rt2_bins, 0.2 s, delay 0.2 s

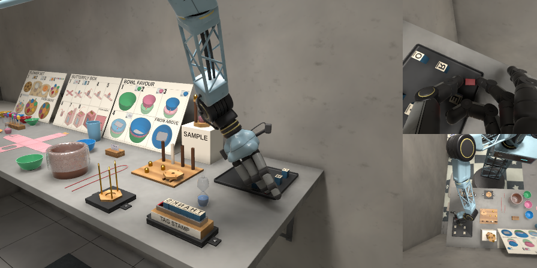R 784 -324 32, 26 -51 -82, -85 -52 5, 28, tips 0 -27 176, 30 91 178, 0 24 178, -30 -25 119. Base. Camera 88 -767 423, 67 69 -29, 71 -70 -1

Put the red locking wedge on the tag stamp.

0 128 128 128 128 128 128 248 128 130 128 128 128 128 128 127 128 128 128 128 128 128 128
